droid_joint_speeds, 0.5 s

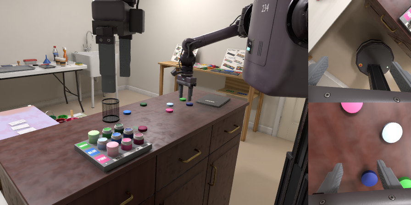R joints 94 106 -114 97 -69 -3 41, 271 -571 63, 0 0 -100, 64 -77 0, 60. L joints -31 139 44 110 -76 38 145, 450 243 342, 0 0 -100, 0 -100 0, 110. Torso joints 843. Base. Camera 355 632 429, 7 -95 -32, -100 -8 3

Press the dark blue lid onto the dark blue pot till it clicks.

[-0.10, 0.04, -0.04, -0.29, 0.14, 0.14, -0.32, 0.46, 0.00, 0.00, 0.00, 0.00, 0.00, 0.00, 0.00, 0.00, 0.000, 0.000, 0.000, 0.000]
